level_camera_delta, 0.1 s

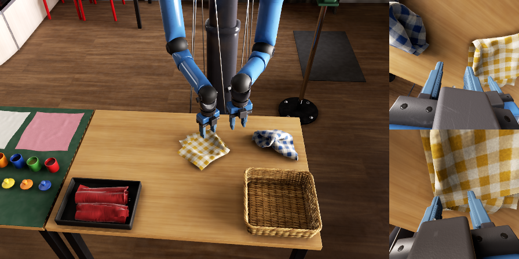R 24 1127 1079, 0 100 0, -80 0 -60, 49. L 150 1030 1026, 0 100 0, -96 0 -28, 40. Base. Camera 1156, -2 72 70, 100 3 0

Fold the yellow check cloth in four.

R500507500 L500500500 B500500500
